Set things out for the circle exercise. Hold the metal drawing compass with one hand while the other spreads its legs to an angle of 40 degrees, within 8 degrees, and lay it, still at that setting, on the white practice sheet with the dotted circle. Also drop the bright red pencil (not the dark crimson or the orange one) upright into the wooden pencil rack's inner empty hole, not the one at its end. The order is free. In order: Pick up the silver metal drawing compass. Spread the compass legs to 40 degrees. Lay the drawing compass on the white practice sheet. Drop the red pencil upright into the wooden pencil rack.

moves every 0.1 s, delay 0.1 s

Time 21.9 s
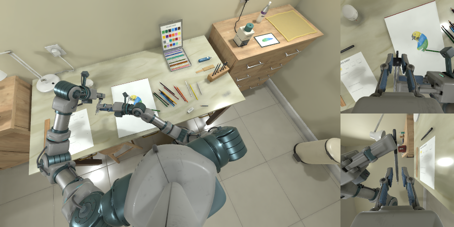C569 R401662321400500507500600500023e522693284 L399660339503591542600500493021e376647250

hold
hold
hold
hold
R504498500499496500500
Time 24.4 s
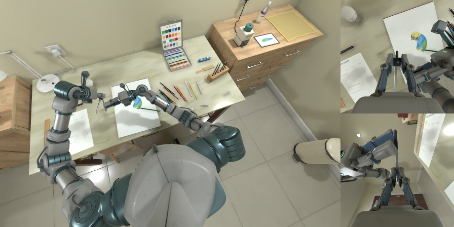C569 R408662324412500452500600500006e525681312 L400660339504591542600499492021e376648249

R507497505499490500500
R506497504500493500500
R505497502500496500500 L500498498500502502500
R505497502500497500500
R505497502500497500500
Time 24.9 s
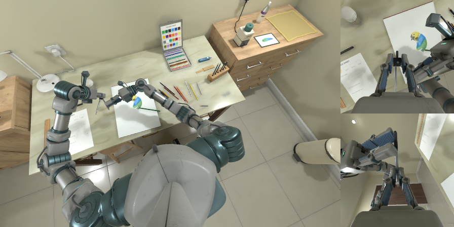C569 R410662325420500441500600500006e522677316 L400660339504591542600499491021e376648249

R504497503500497500500
R504498502500497500500
hold
hold
R502498499
hold
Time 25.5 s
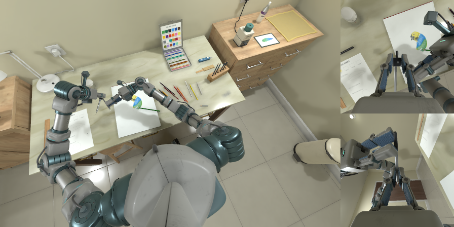C569 R410662326422500437500600500006e521676317 L400660339504591542600499491021e376648249

hold
hold
R502498500500500500540
hold
L500499499
hold
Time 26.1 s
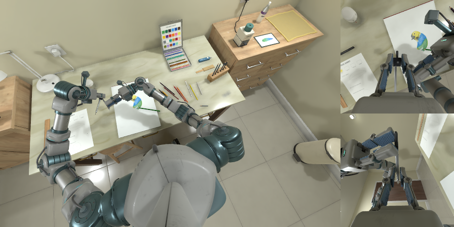C569 R410662326422500438500600500030e521676317 L399660339504591542600501490021e375647249

hold
hold
hold
L501498500499500500500
hold
L502498499500500500500
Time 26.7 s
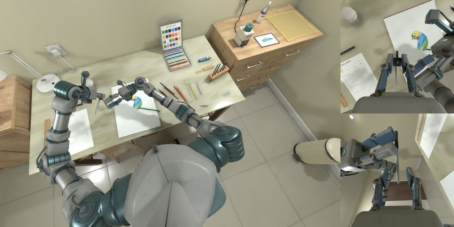C569 R410662326422500438500600500046e521676317 L399660339504591541600500490021e376647249

hold
R503498500
R511498507
R522498516 L500499499
R532499524501500499500 L489503495500498500500
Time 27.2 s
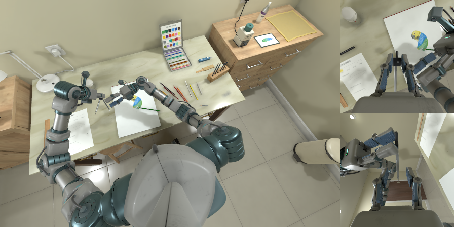C569 R415662329422500438500600500047e524676319 L399660339504591541600500490021e376647249

R539500528503500496500 L475509488500496500500
R541502529506500492500 L464513483500495500500
R541506527509500488500 L459516481500495500500
R540508526511500485500 L456517481500495500500
R538508525511500485500 L457517480500494501500
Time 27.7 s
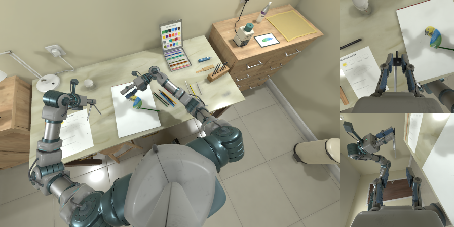C569 R436665345423522440518598513046e540671329 L379668331501591541600500499021e370648234

R536508523511501485500e520483516 L457516480500494501500
R535508522511501484500e518484514 L457516480500494501500
R534507522511500484500 L456516480500494500500
R534508522511500485500 L457517480500494500500
R534508521511500485500 L458518481500494501500
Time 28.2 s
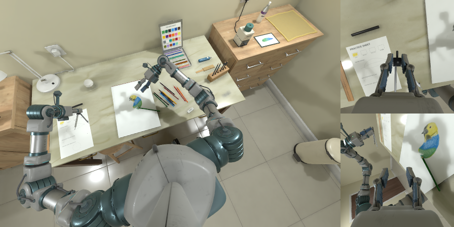C569 R454671358433555449545584531046e552661336 L355678320496591541599500510021e367647220

R535508521511501484500 L459519481500495501500
R534508521511501484500 L461522482500495501500
R534508522511500485500 L463527483500495501500
R534508522511500485500 L471532486500496501500
R535509522511501484500 L481535490500497501500
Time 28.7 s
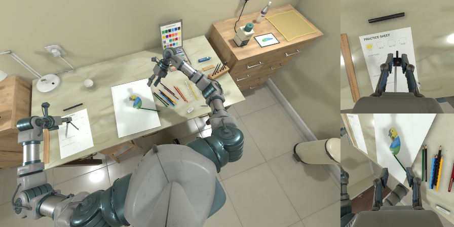C569 R472676370453581465566559546046e561652341 L334693312492591541598500519021e367648215

R535509522511501484500 L489534493500498501500
R535510522511501485500 L492529495500498500500
R536513522511501485500 L494524496
R535514522511500484500 L497519497
R534520521511500485500 L499512498
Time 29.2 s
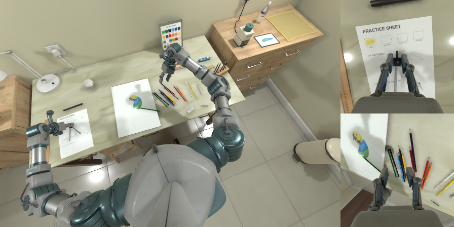C569 R491684383479596484580527554046e566646343 L328709309491591541598500522021e369653216

R534527521511501486500 L500505499
R529533517508501488500 L501500500
R522535513506501492500
R515533510505500494500
R513528508504500495500
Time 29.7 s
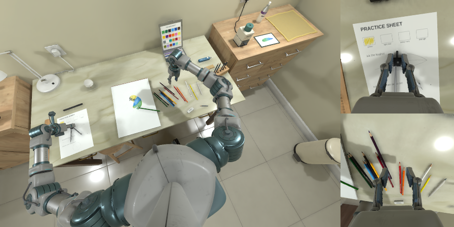C569 R504702392498600498584503555046e568648342 L327710309491591541598500522021e369653216

R508516504
R503505500501500499500
hold
hold
R501498500
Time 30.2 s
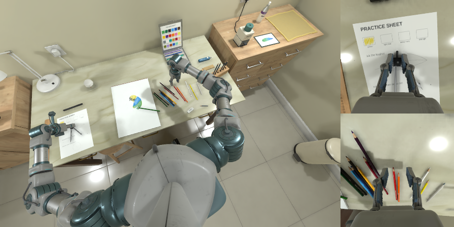C569 R506706394500600500584500555046e568649341 L328710309491591541598500522021e369653216

hold
L501499500500500500511
hold
hold
hold
R501499499 L501494499
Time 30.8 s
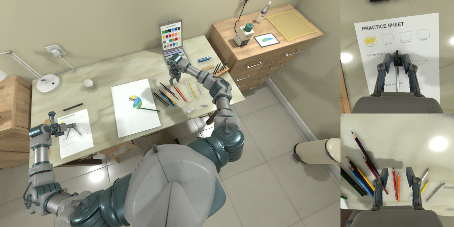C569 R506706394500600500584500555046e568649341 L327711309491591541598500522032e369653216

L501483499
L501470498
L503462494
L504459489e495488488
L505459481
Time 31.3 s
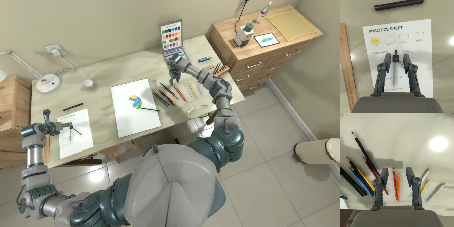C569 R506706394500600500584500555046e568649341 L328698307491591541598500522032e367648211

L506461477500500500500
L506464477
L505472481
L503486490
hold
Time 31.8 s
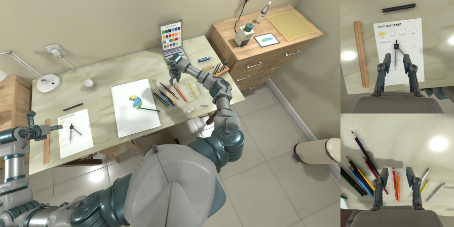C569 R506706394500600500584500555046e568649341 L330681297490591541598501522032e364639200

hold
L501498500
R501499499500500500471
R499500499
R498502499
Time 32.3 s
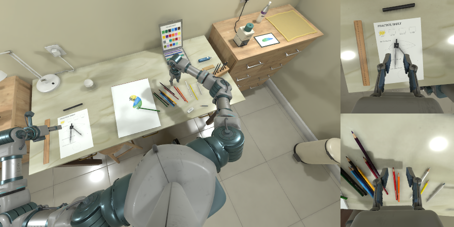C569 R506706394500600500584500555037e568649341 L331681297491591540598500521032e364639201

R498503499
R498503498
R498503498500499501500
R498503499
R500503500
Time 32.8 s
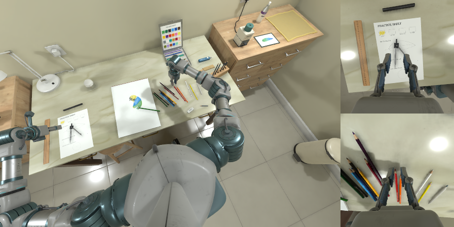C569 R504708393500600500583500556017e567650341 L331681297491591540598500521032e364639201

R501504500
R501504499
R501504499
R502504499
R501504499
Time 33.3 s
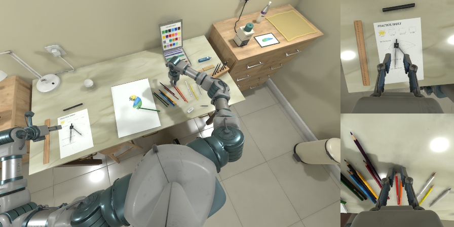C569 R504711393500600500583500556017e566651341 L331681297491591540598500521032e364639200

R501504500
R501499499
hold
R501499500
hold
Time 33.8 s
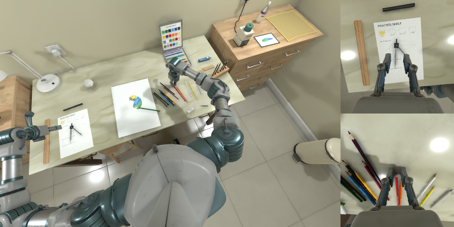C569 R504712393500600500583500556017e566651341 L331681297491591540598500521032e365639201

hold
hold
R503499496
R505499492
R507499490
R506499490500500500500
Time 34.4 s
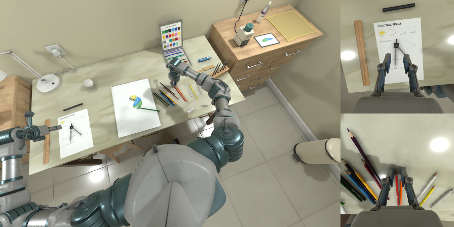C569 R505712391500600500583500555017e569652340 L331681297491591540598500521032e365639201

R505499492
R504499495
R502499497
hold
hold
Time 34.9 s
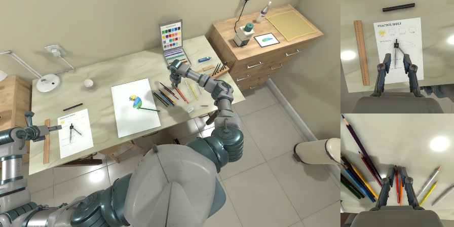C569 R506712388500600500583500555017e571652339 L331681297491591540598500521032e364639201

hold
hold
hold
R501500499
hold
hold
R501500499500500500483
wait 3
